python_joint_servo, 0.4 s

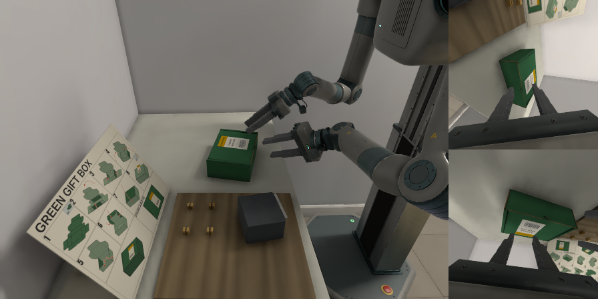R joints -1 7 -37 120 -25 -75 39, 533 -67 140, 76 1 -65, 1 100 3, 50. L joints 33 44 -94 122 -33 -51 3, 468 60 124, 72 -51 -47, 49 -11 86, 50. Torso joints 927. Base. Camera 635 897 689, 0 -83 -56, -100 1 -1
right.servo_j([-0.019, 0.123, -0.650, 2.100, -0.429, -1.303, 0.673])
right.gripper.move(0.050)
left.servo_j([0.568, 0.765, -1.644, 2.136, -0.569, -0.891, 0.048])
left.gripper.move(0.050)
torso.move(0.927)
base.move(0.000, 0.000, 0.000)

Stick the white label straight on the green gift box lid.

right.servo_j([-0.058, 0.071, -0.591, 2.172, -0.528, -1.424, 0.748])
left.servo_j([0.575, 0.787, -1.641, 2.155, -0.564, -0.886, 0.048])
